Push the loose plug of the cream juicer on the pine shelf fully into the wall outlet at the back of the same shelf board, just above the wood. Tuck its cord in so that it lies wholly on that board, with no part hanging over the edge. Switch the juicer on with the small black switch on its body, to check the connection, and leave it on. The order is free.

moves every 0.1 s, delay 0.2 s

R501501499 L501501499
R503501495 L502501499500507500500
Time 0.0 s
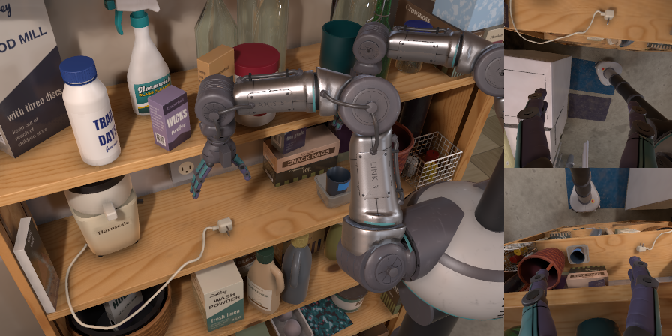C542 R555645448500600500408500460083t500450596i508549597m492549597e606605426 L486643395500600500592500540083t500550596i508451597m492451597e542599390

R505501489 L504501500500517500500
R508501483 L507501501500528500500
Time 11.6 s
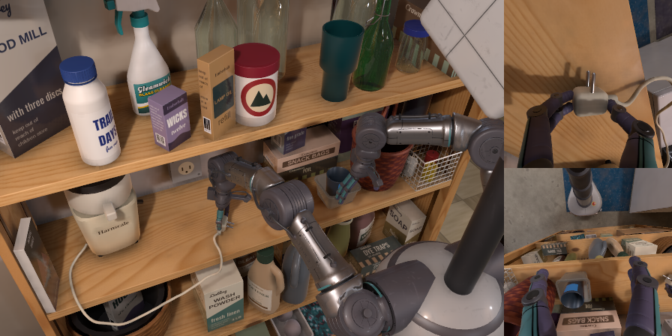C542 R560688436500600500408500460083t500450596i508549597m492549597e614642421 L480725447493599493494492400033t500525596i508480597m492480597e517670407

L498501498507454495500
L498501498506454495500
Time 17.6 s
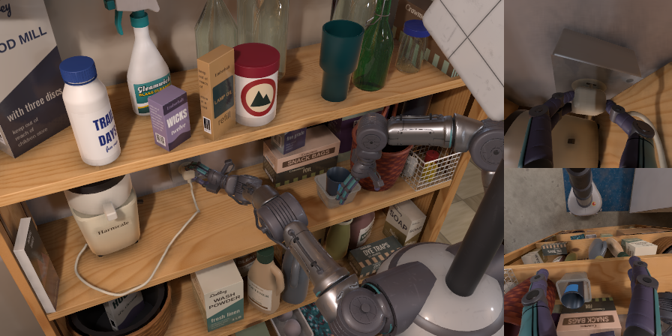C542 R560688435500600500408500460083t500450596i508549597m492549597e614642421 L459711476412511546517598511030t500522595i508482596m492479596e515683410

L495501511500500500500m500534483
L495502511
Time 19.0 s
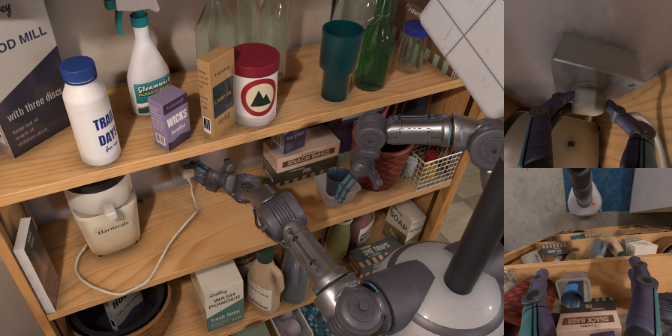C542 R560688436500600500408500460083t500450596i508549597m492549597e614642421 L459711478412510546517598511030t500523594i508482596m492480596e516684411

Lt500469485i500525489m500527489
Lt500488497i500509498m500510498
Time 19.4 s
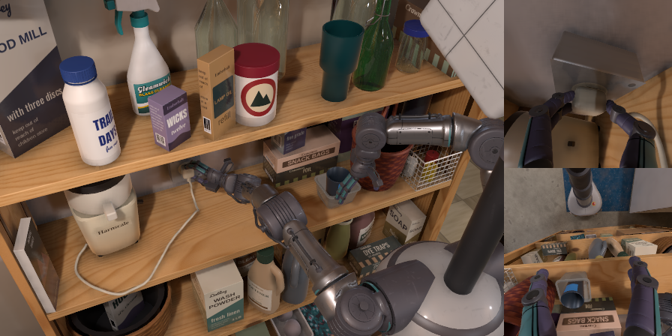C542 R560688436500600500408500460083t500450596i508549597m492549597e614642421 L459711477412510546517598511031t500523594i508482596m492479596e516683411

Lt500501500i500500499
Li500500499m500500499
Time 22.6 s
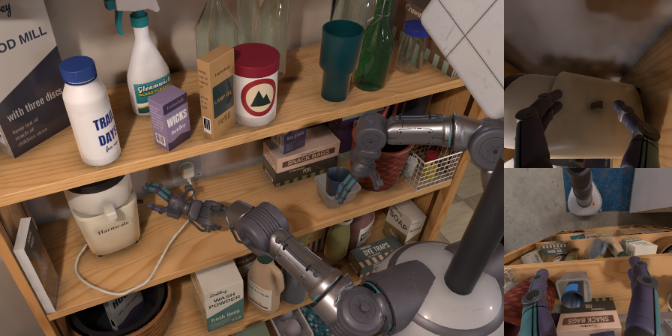C542 R560688436500600500408500460083t500450596i508549597m492549597e614642421 L435710452405495531495600502055t500534596i508468596m492467597e505683402

L498493498
L500493499
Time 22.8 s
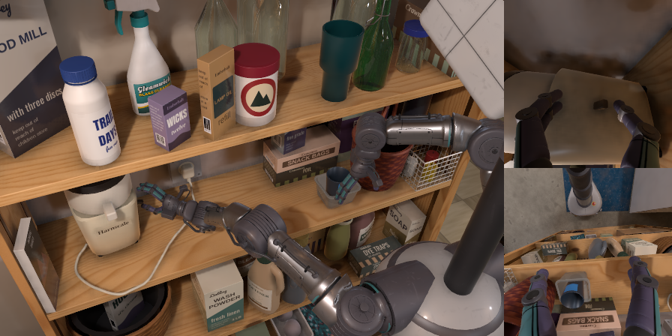C542 R560688436500600500408500460083t500450596i508549597m492549597e614642421 L432709451405495531495600502055t500534596i508468597m492467597e504683401

L501493499
L501492499t500498500
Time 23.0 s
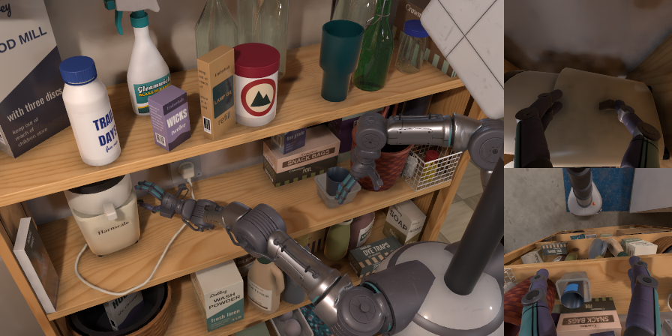C542 R560688436500600500408500460083t500450596i508549597m492549597e614642421 L431707451405495531495600502056t500535596i508468596m492467597e504683401

L501492499t500495500
L501494498t500493501
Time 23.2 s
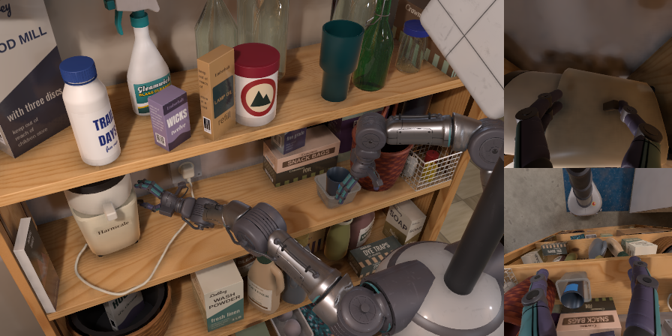C542 R560688436500600500408500460083t500450596i508549597m492549597e614642421 L431706451405495531495600501060t500538595i508468596m492467597e504682401

Lt500493501
Lt500497500
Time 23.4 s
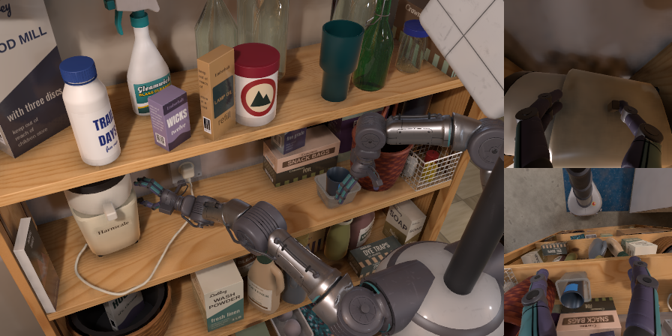C542 R560688436500600500408500460083t500450596i508549597m492549597e614642421 L431705451405495531495600501059t500537595i508468596m492467597e504681400

Lt500497500
L503501500500501500500t500499500i500502500m500501500
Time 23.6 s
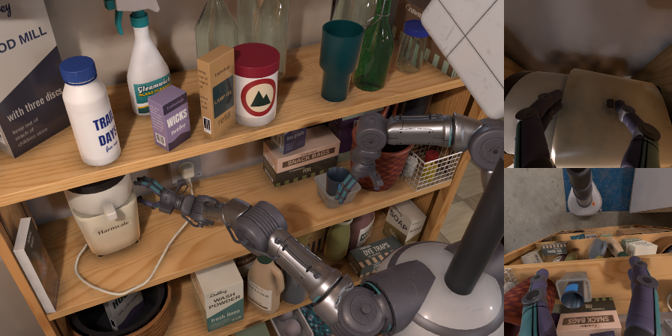C542 R560688436500600500408500460083t500450596i508549597m492549597e614642421 L431704451405495531495600501056t500534596i508468596m492467597e504680400

L511503503498501496500t500501500i500506500m500505500
L520506506496501491500i500509500m500508500
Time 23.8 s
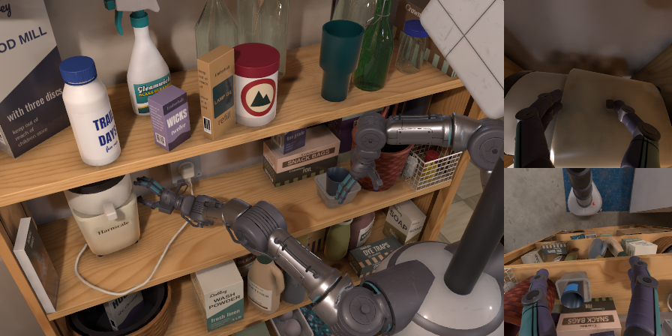C542 R560688436500600500408500460083t500450596i508549597m492549597e614642421 L431704451405495531495600501055t500534596i508468597m492467597e504680400

L523509503494501486500i500511500m500511500
L522512498492502482500i500511500m500512500
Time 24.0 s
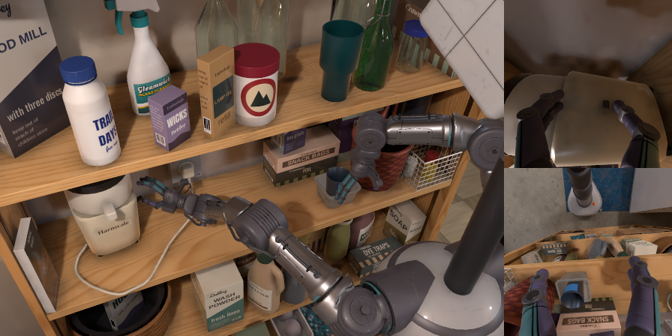C542 R560688436500600500408500460083t500450596i508549597m492549597e614642421 L434705452405500532500600499053t500534596i508471597m492469597e505679400

L520514494491503479500t500494500i500503500m500503500
L518515491491503478500t500476497i500512497m500512497
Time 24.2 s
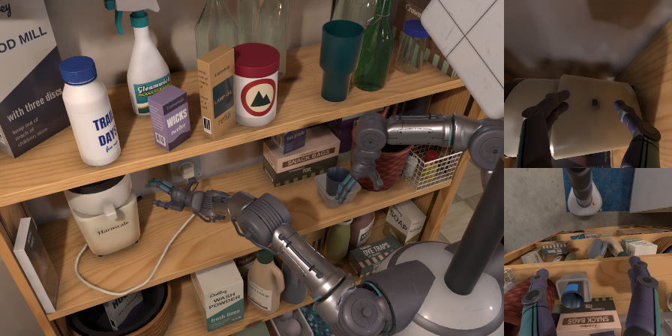C542 R560688436500600500408500460083t500450596i508549597m492549597e614642421 L439707453406513533511599495047t500535596i508477597m492476597e506674400

L517514491491502478500t500496500i500502500m500502500
L516514491490502478500t500499500i500502500m500503500
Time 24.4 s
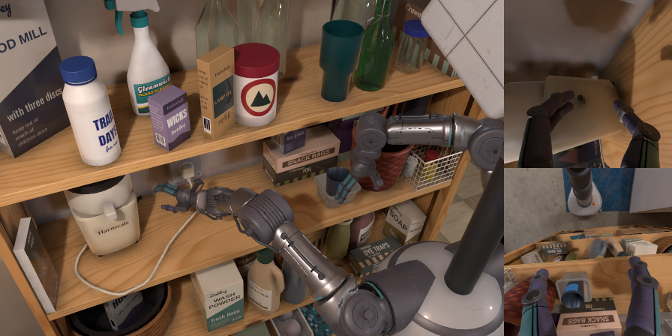C542 R560688436500600500408500460083t500450596i508549597m492549597e614642421 L443711451411530533527595487040t500531596i508480597m492479597e507670398

L515514491490503477500t500502501i500499501
L512514492491503478500t500495500
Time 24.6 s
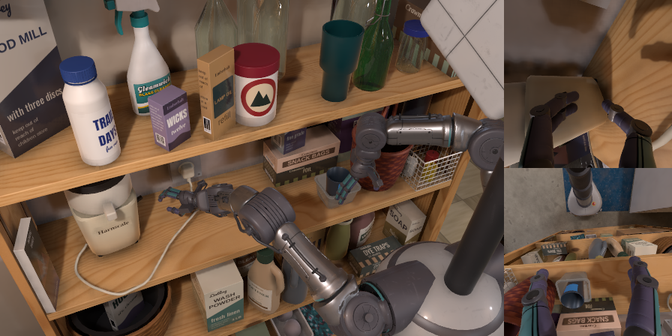C542 R560688436500600500408500460083t500450596i508549597m492549597e614642421 L447714449418547532543588480028t500523596i508485596m492484596e507666396

L505512493491503479500t500495500
L499510494491503480500t500495500
